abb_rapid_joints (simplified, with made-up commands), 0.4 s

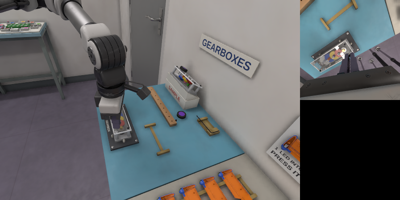R joints -13 100 101 128 89 76 -53, 485 -288 89, 0 0 -100, -87 -49 0, 5. Torso joints 646. Base. Camera 241 -512 444, 70 33 -63, 47 -88 5
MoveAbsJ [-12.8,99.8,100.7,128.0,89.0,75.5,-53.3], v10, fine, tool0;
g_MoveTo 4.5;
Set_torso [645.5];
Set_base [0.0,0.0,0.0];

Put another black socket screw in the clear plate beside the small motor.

MoveAbsJ [-12.6,99.2,101.8,128.7,90.1,75.0,-55.4], v30, fine, tool0;
g_MoveTo 0.4;
